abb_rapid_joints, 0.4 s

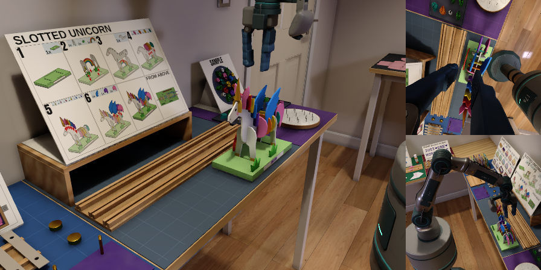R joints 25 24 103 0 52 -105, 508 -224 259, 0 0 -100, -98 18 0, 32. Torso joints 209. Base. Camera 245 666 471, 40 -82 -41, -90 -45 0
MoveAbsJ [25.1,24.2,103.5,0.2,52.1,-104.9], vmax, fine, tool0;
g_MoveTo 32.2;
Set_torso [208.6];
Set_base [0.0,0.0,0.0];

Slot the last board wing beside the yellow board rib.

MoveAbsJ [22.8,21.4,102.1,0.2,56.4,-102.5], vmax, fine, tool0;
g_MoveTo 50.0;
Set_base [0.1,-0.1,0.0];
